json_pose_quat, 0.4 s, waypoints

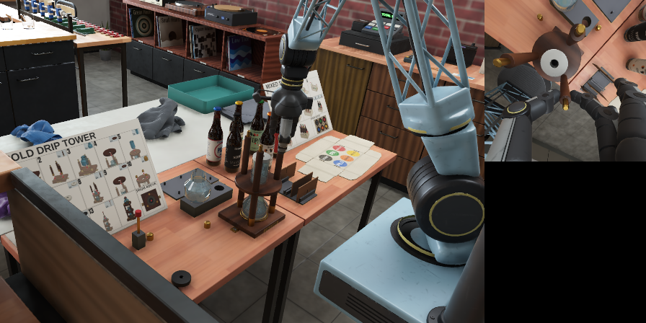R 553 -134 260, 2 -2 -100, 63 -78 3, 13, tips 0 -20 174, 30 97 176, 0 16 177, -30 95 176. Base. Camera -95 791 772, 58 -67 -46, -72 -69 10
{"arm": {"position": [0.553, -0.134, 0.260], "rotation": [0.014, 0.942, 0.335, 0.004], "gripper": 0.013, "thumb": [0.000, -0.020, 0.174], "index": [0.030, 0.097, 0.176], "middle": [0.000, 0.016, 0.177], "ring": [-0.030, 0.095, 0.176]}, "base": [0.000, 0.000, 0.000]}

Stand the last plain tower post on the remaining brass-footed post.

{"arm": {"position": [0.553, -0.134, 0.252], "rotation": [0.011, 0.831, 0.557, 0.003], "gripper": 0.001, "thumb": [0.000, 0.006, 0.162], "middle": [0.000, -0.025, 0.154], "ring": [-0.030, 0.094, 0.176]}, "base": [-0.001, 0.000, 0.000]}
